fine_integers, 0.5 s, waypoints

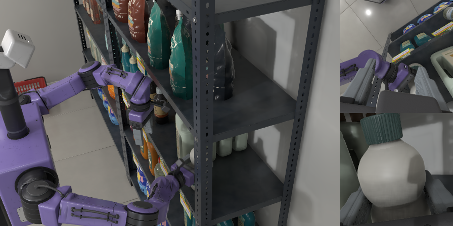R 655 -68 131, 92 40 1, 40 -92 -1, 73. L 447 -41 299, 0 0 -100, 70 71 0, 62. Camera 148 -1165 1213, 27 77 -58, 93 -36 -5
65513,-6815,13051,-19857,-4097,-19941,7334,44672,-4113,29928,11914,29059,49,6240

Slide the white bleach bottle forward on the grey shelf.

65217,-6979,13048,-19836,-4079,-19961,9400,44628,-4132,29959,11909,29057,56,6240
